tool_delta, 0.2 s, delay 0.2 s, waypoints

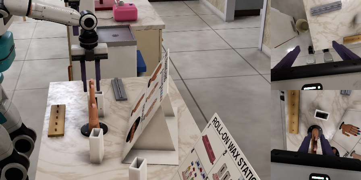R -172 637 1409, 0 100 0, 99 0 13, 36. L -273 526 1820, 0 100 0, 9 0 -100, 128. Base. Camera 802, -1 42 91, 100 1 0

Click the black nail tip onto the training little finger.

R493503432500500512495 L500500500 B500500500
